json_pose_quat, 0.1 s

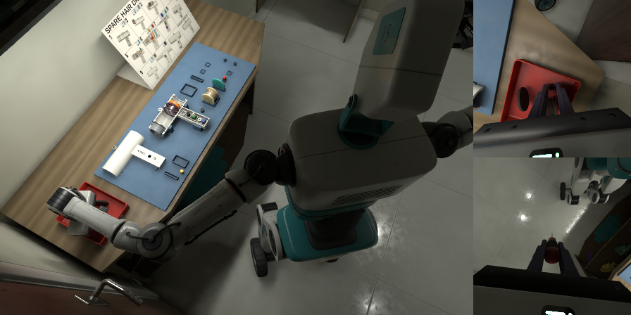R 331 -359 290, 0 0 -100, 20 98 0, 29. L 89 771 32, 0 0 -100, -99 16 0, 22. Base. Camera -255 363 1091, 43 -8 -90, -19 -98 0
{"right": {"position": [0.331, -0.359, 0.290], "rotation": [0.002, 0.100, 0.995, 0.002], "gripper": 0.029}, "left": {"position": [0.089, 0.771, 0.032], "rotation": [0.001, -0.648, 0.762, -0.001], "gripper": 0.022}, "base": [0.000, 0.000, 0.000]}

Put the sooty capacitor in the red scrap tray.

{"right": {"gripper": 0.000}, "left": {"position": [0.089, 0.771, 0.063]}}
